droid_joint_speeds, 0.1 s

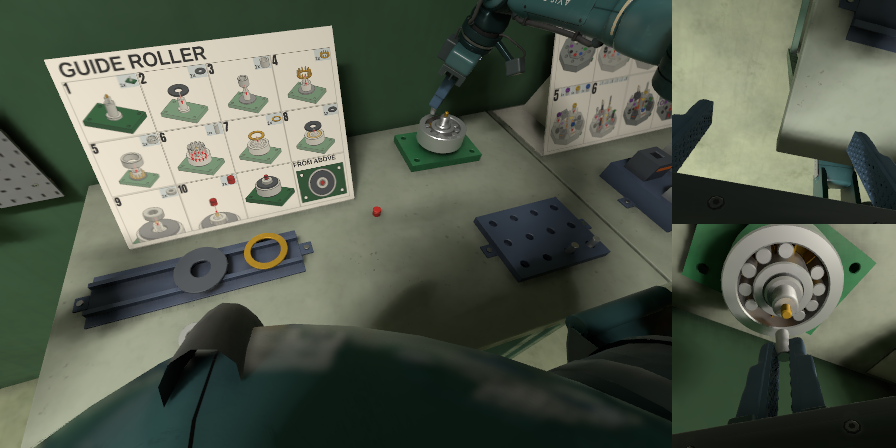R joints 99 46 -110 51 -66 70 -41, 621 -404 115, 22 19 -96, -66 75 0, 10. L joints 107 91 -99 133 -85 96 -138, 300 352 145, 0 0 -100, 0 -100 0, 110. Torso joints 395. Base. Head -17 52. Camera 102 -22 466, 59 -18 -78, -29 -96 0

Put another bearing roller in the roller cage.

[-0.05, 0.02, 0.08, -0.07, 0.08, 0.03, -0.08, 0.93, 0.00, 0.00, 0.00, 0.00, 0.00, 0.00, 0.00, 0.00, 0.000, 0.000, 0.000, 0.00, 0.00, 0.00]
